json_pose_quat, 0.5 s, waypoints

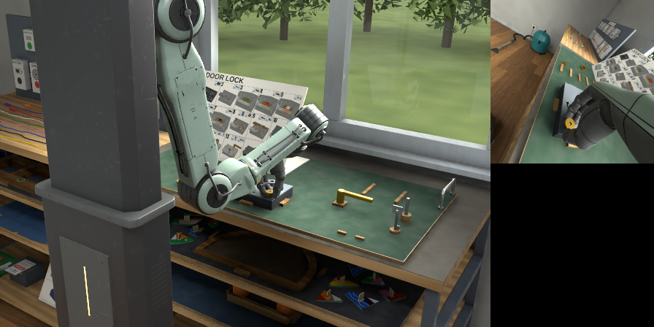R 489 -4 65, 0 0 -100, 32 95 0, 19, tips 19 35 149, 31 73 151, 9 73 150, -13 48 80. Base. Camera -800 -758 735, 78 51 -37, 55 -83 1
{"arm": {"position": [0.489, -0.004, 0.065], "rotation": [0.001, -0.161, -0.987, -0.002], "gripper": 0.019, "thumb": [0.019, 0.035, 0.149], "index": [0.031, 0.073, 0.151], "middle": [0.009, 0.073, 0.150], "ring": [-0.013, 0.048, 0.080]}, "base": [0.000, 0.000, 0.000]}

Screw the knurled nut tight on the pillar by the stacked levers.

{"arm": {"position": [0.489, -0.003, 0.064], "rotation": [0.000, -0.508, -0.861, 0.000], "gripper": 0.003, "thumb": [0.020, 0.045, 0.145], "index": [0.030, 0.068, 0.148], "middle": [0.008, 0.067, 0.147], "ring": [-0.013, 0.048, 0.077]}}
